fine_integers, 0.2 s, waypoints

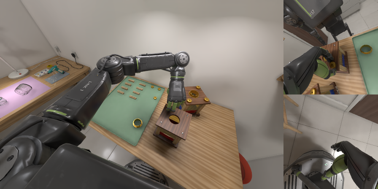R -63 -312 445, 37 52 -77, -37 -67 -64, 96, tips 15 -12 123, 21 106 124, 4 106 125, -13 107 122, -28 104 102. L 414 -17 1020, -1 0 -100, 97 24 -1, 31, tips 15 -24 124, 23 -70 125, 7 -70 125, -10 -41 66, -21 -40 59. Base. Head 19 48. Camera 95 24 1424, 63 22 -74, 32 -95 0
-6318,-31190,44469,-23828,6525,-3089,9600,1496,-1204,12306,2110,10569,12423,396,10636,12531,-1253,10672,12162,-2814,10438,10221,41383,-1701,101973,-19379,-24680,73,3123,1513,-2384,12405,2329,-7008,12534,660,-7006,12493,-958,-4051,6564,-2147,-3974,5858,0,0,0,3287,8371

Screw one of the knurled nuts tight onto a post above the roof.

-6304,-31174,44487,-23839,6522,-3103,9600,1492,-1200,12307,2112,10562,12425,393,10631,12533,-1256,10666,12164,-2816,10434,10224,41453,-1698,101615,-19377,-24685,69,3085,1531,-2368,12358,2324,-7001,12536,661,-6994,12488,-962,-4018,6527,-2089,-3931,5905,5,-7,1,3281,8370
